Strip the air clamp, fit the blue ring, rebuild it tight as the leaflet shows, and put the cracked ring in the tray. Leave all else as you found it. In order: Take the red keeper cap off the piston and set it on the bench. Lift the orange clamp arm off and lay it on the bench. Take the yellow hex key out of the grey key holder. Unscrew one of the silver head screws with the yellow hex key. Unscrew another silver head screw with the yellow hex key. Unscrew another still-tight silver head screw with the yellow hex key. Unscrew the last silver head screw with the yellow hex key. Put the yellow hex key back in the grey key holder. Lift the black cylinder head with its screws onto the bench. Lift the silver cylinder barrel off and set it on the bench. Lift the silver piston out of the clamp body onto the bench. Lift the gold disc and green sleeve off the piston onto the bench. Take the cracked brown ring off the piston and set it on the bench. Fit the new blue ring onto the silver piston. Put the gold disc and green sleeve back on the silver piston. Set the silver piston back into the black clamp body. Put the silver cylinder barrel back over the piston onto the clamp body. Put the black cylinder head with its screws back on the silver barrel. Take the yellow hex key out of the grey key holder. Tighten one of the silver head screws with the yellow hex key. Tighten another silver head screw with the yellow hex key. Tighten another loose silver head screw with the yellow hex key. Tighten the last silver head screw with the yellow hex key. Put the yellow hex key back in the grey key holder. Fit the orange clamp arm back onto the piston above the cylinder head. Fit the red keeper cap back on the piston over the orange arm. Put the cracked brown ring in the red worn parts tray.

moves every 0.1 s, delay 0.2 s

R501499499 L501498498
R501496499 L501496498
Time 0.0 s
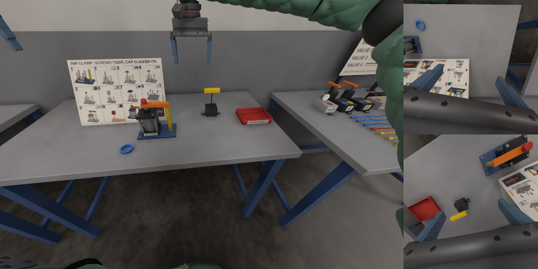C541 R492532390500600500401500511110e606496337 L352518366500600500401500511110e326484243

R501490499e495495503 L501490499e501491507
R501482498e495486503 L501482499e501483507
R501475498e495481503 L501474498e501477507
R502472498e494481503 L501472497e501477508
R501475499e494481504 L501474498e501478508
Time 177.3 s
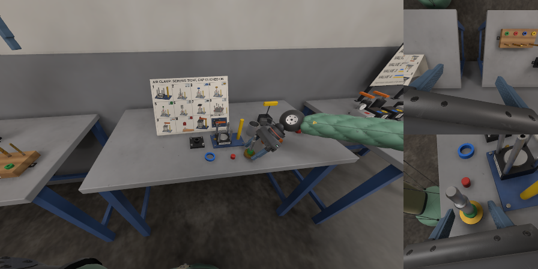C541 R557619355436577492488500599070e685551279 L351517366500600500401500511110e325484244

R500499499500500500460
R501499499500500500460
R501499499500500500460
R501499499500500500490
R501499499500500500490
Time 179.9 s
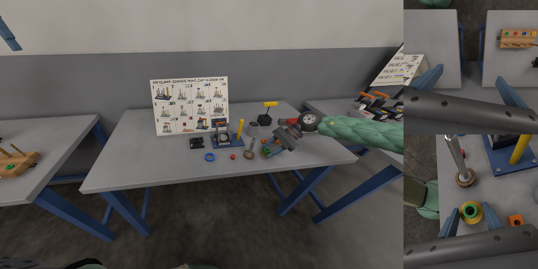C541 R578623358436577492487500599048e690554266 L351517366500600500401500511110e325484244

hold
hold
R501500499500500500522
hold
hold
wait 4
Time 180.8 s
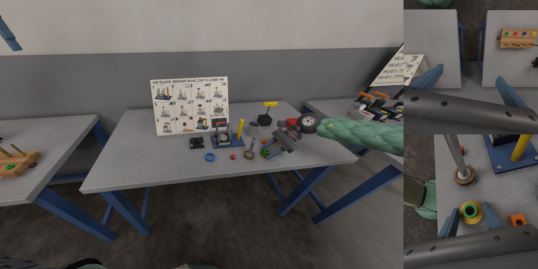C541 R578624358436577492488500599048e690554266 L351517366500600500401500511110e325484244

R500499499
R498498499
R489496497
R477494496
R464493495e490495526
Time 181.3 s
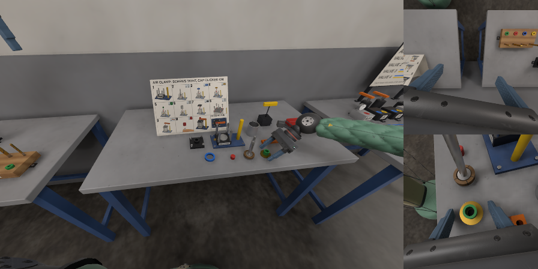C541 R576624358436577492488500599070e690554267 L351517366500600500401500511110e325484244

R457494494e487494531
R462496494
R473498495
R486496497
hold
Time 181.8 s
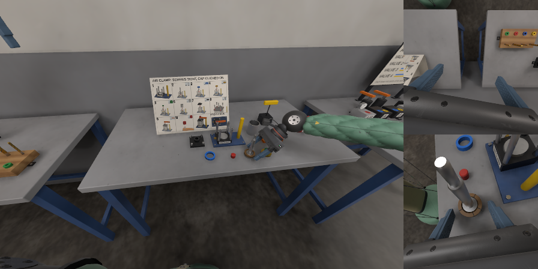C541 R558620355436577492488500599070e685550278 L351515366500600500401500511110e326483244

hold
hold
R500499500500500500460
R500499500500500500460
R501499499500500500460
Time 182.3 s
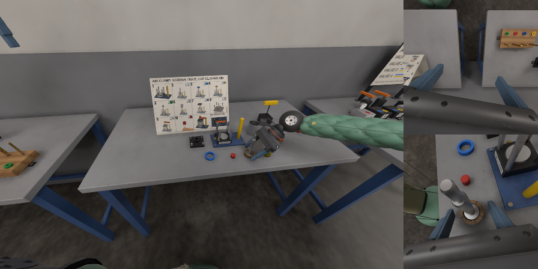C541 R556620355436577492488500599070e685550279 L351515366500600500401500511110e326484244

R501499498500500500460
R501499498500500500490
R501499499500500500490
R501496500500500500490
R501483499
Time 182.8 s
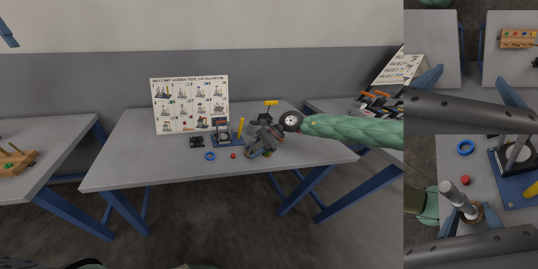C541 R557620355436577492488500599049e685550279 L351515366500600500401500511110e326484244

R501467499
R501453499e500486498
R500445498e500480497
R500441499e499479498
R503445499
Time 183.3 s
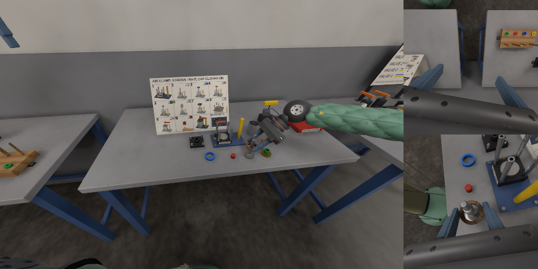C541 R556599355437577492488500599049e686543277 L351515366500600500401500511110e326483244

R517461499
R532482499
R541505500
R542520500e509510478
R542529500
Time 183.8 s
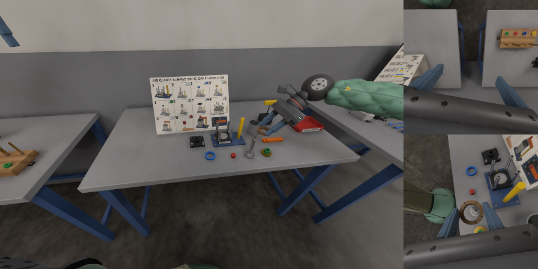C541 R570588356436577492488500599049e689542268 L351515366500600500401500511110e326483244

R541530500
R540531499
R540531499
R539532500
R536534500
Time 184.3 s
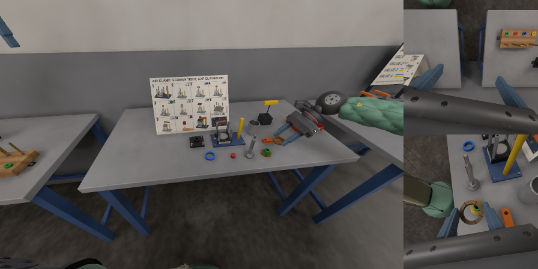C541 R591605356436576492488500599049e693549255 L351515366500600500401500511110e326484244

R529534500e501506495
R520530499
R510520499
R504513499
R500506500
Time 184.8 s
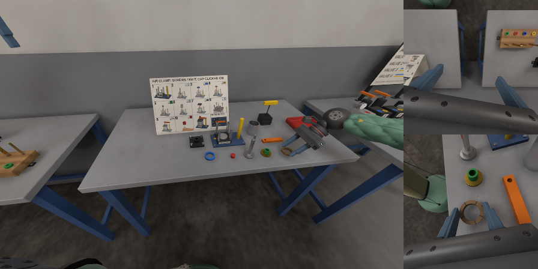C541 R602620356436577492488500599049e694553250 L351515366500600500401500511110e325484244

R500504499
R500502499
hold
hold
hold
R500500499500500500521
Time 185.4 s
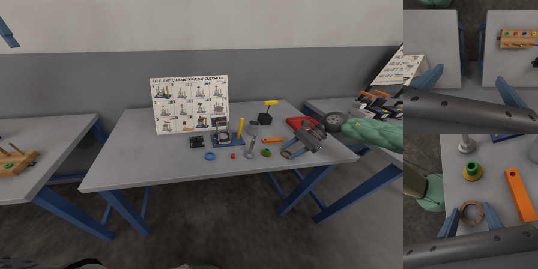C541 R602622356436577492488500599049e694554251 L351515366500600500401500511110e326484244

hold
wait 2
R500498499
hold
R500494499
R500488499
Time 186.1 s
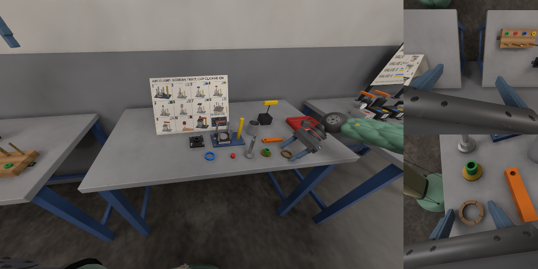C541 R602622356436577492487500599070e694554251 L351515366500600500401500511110e326483244

R493480495500501500500
R480474487500502500500
R467475479500503500500
R457480474500503500500e499494502
R453486472500503500500e500494504
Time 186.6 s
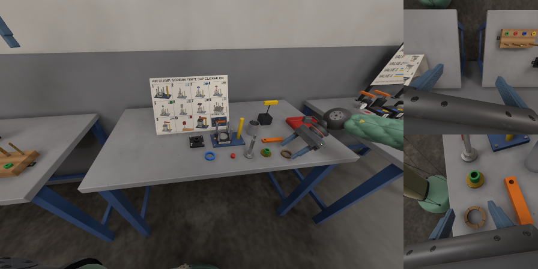C541 R596614353436577493490500599070e694552248 L351515366500600500401500511110e325484244

R450487472500504501500e499495507
R451489474500504501500e498495512
R450489478500504500500
R447487484500504500500
R446488491500504501500
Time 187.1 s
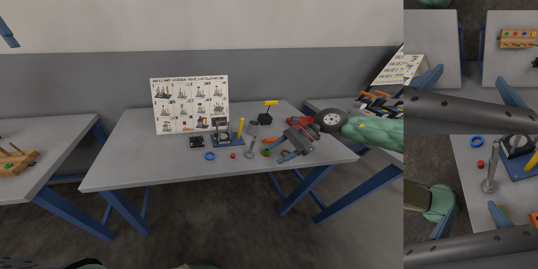C541 R568606339436577498497500600070e694549253 L351515366500600500401500511110e326483244

R445488498500505501500e484485550
R445487505500505500500e478481558
R447487513500504500500e474481561
R448489518501504501500e468484562
R449491522501504501500e465484561
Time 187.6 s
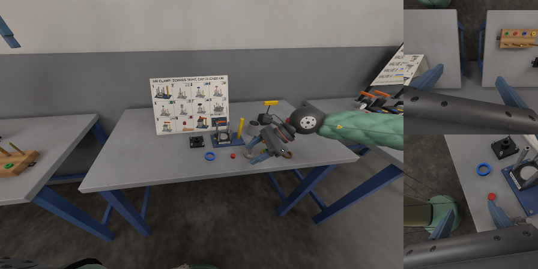C541 R542601338436577503505500600070e684541279 L351515366500600500401500511110e326483244

R450496524501504500500e462486560
R453507523500504500500e461490556
R459520520500504501500e462498549
R471528515
R486529508
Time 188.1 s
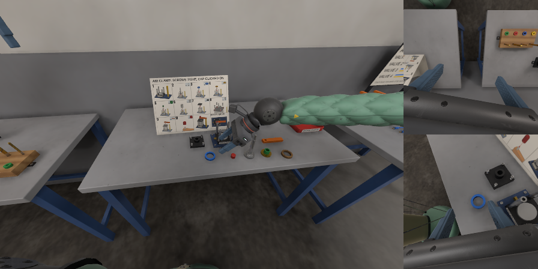C541 R516601350437577507512501599070e666534308 L351515366500600500401500511110e326483243

R497521502501501500500
R501509500
R501501499
hold
hold
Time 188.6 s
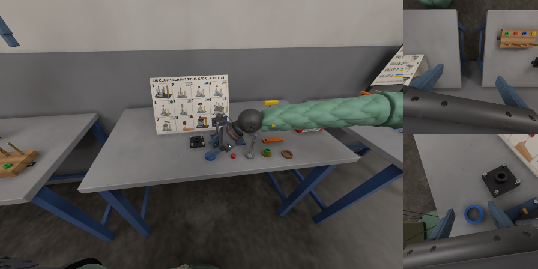C541 R510612353436577509514500599070e662538313 L352515365500600500401500511110e326483243

R501508500
R501517500
R501520500e495510507
R501518499
R500513499
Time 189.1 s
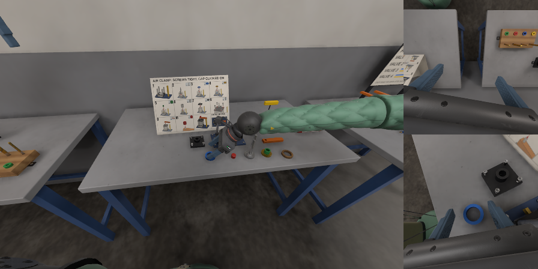C541 R510617354437577509514500599070e661541314 L352515366500600500401500511110e326483243

R500507498
R501502499
hold
hold
hold
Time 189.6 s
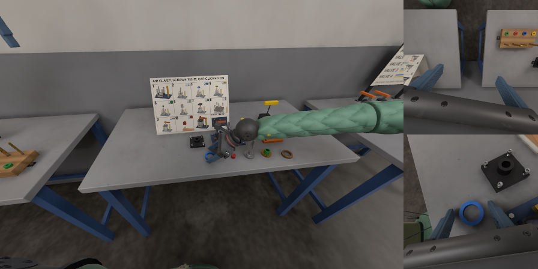C541 R510622354437577509514500599070e661543315 L351515366500600500401500511110e326483243

R501498499500500500460
R500498499500500500460
R500499499500500500460
R501499499500500500460
R501499499500500500490
R501499499501500500490
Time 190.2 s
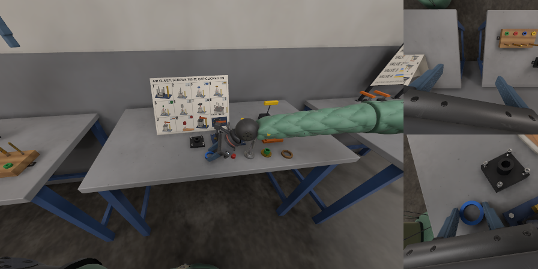C541 R510622354437577508514500599048e661543315 L351515366500600500401500511110e326483243

R500496498501500500490
R501490498
R503478499
R507463500500499501500e505484491
R516454500500497501500
